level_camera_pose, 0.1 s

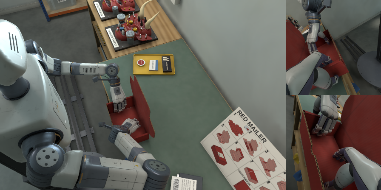R -77 1164 503, 0 100 0, 46 0 89, 79, tips 14 1 125, 21 95 125, 4 95 125, -13 96 122, -28 97 106. L -159 1155 651, -13 98 -13, -39 7 92, 20, tips 16 -36 122, 21 -70 125, 4 -72 124, -13 -73 121, -27 -72 109. Camera 1181, 0 84 54, 100 0 0
R481791376500600500546500589079t500500500i500500500m500500500r500500500l500500500 L460789413487598487461507592020t500500500i500500500m500500500r500500500l500500500

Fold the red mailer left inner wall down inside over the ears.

R481794375500600500546500589082t501498500 L460790413486598487461506592000t504467481i499523493m500512497r500505499l500503500
